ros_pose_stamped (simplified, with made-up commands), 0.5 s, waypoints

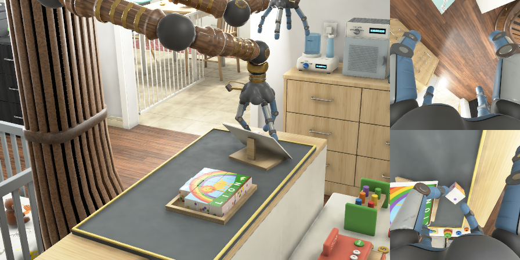R 651 99 69, 0 0 -100, 74 68 0, 48, tips 0 -34 179, 146 0 158, 0 34 179, -140 0 163. L 575 756 289, 0 0 -100, 0 -100 0, 195, tips 0 110 179, 110 0 179, 0 -110 179, -110 0 179. Base. Camera 1180 -1656 801, -38 85 -37, 92 39 -4
right_pose: {position: {x: 0.6510, y: 0.0989, z: 0.0691}, orientation: {x: -0.403, y: -0.915, z: 0.001, w: 0.001}}
right_gripper: {position: 0.0477}
right_thumb: {thumb_x: 0.0000, thumb_y: -0.0337, thumb_z: 0.1793}
right_index: {index_x: 0.1458, index_y: 0.0000, index_z: 0.1577}
right_middle: {middle_x: -0.0001, middle_y: 0.0335, middle_z: 0.1788}
right_ring: {ring_x: -0.1398, ring_y: 0.0001, ring_z: 0.1630}
left_pose: {position: {x: 0.5747, y: 0.7562, z: 0.2887}, orientation: {x: -1.000, y: 0.000, z: 0.001, w: 0.000}}
left_gripper: {position: 0.1954}
left_thumb: {thumb_x: 0.0000, thumb_y: 0.1097, thumb_z: 0.1788}
left_index: {index_x: 0.1098, index_y: 0.0000, index_z: 0.1788}
left_middle: {middle_x: 0.0000, middle_y: -0.1098, middle_z: 0.1788}
left_ring: {ring_x: -0.1098, ring_y: 0.0000, ring_z: 0.1788}
base: {forward: 0.0000, left: 0.0000, turn_left: 0.000}

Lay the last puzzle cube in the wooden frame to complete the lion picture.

right_pose: {position: {x: 0.6525, y: 0.1006, z: 0.1468}, orientation: {x: -0.625, y: -0.780, z: -0.002, w: 0.003}}
right_gripper: {position: 0.0479}
right_thumb: {thumb_x: 0.0000, thumb_y: -0.0340, thumb_z: 0.1793}
right_index: {index_x: 0.1460, index_y: 0.0000, index_z: 0.1578}
right_middle: {middle_x: -0.0001, middle_y: 0.0339, middle_z: 0.1788}
right_ring: {ring_x: -0.1428, ring_y: 0.0001, ring_z: 0.1599}
left_pose: {position: {x: 0.5745, y: 0.7559, z: 0.2890}, orientation: {x: -1.000, y: 0.000, z: 0.002, w: 0.000}}
base: {forward: 0.0000, left: 0.0001, turn_left: 0.000}
